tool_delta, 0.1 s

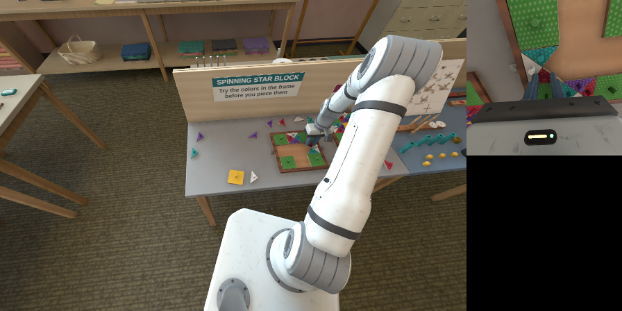R 386 709 524, 0 100 0, -100 0 -5, 22. Base. Camera 736, 0 84 54, 100 0 0

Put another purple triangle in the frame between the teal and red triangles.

R500500478500500500500 B500500500
